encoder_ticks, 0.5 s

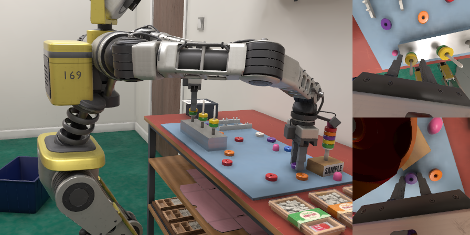R joints 95 49 -114 77 98 -71 51, 513 -328 28, 0 0 -100, -41 -91 0, 31. L joints 99 33 -99 110 96 -83 46, 399 98 114, 0 0 -100, -49 -87 0, 44. Torso joints 365. Base. Camera -208 -993 386, 43 87 -25, 90 -43 4
3128,2600,752,2927,3165,1238,2623,31,3172,2429,917,3295,3135,1100,2572,44,365,0,0,2048

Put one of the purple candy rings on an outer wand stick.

3222,2591,761,3096,3173,1172,2650,25,3250,2431,980,3254,3230,1013,2585,44,365,0,0,2048
